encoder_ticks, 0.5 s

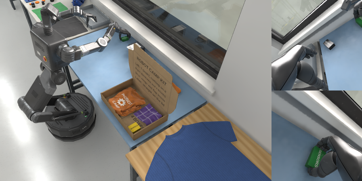R joints 81 -1 -59 35 26 -63 52, 754 -63 18, 8 3 -100, 97 -25 7, 65, tips 15 8 125, 21 87 125, 4 87 125, -12 88 122, -27 84 109. L joints 73 48 -53 108 44 -82 48, 581 223 131, 15 -1 -99, -99 1 -15, 96, tips 15 9 124, 22 -103 125, 4 -103 126, -12 -104 122, -28 -102 104. Torso joints 211. Base. Camera -561 -1556 1385, 48 48 -74, 71 -70 1
2965,2035,1372,2444,2346,1335,2643,65,15,8,125,21,87,125,4,87,125,-12,88,122,-27,84,109,2876,2589,1441,3281,2552,1117,2599,96,15,9,124,22,-103,125,4,-103,126,-12,-104,122,-28,-102,104,211,0,0,2048

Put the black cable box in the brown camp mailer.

2933,2129,1352,2691,2347,1203,2717,50,15,25,123,21,77,125,4,81,124,-12,87,122,-27,84,109,2876,2589,1441,3282,2553,1116,2599,96,15,9,124,21,-103,125,4,-102,126,-12,-103,122,-28,-101,104,211,0,0,2048
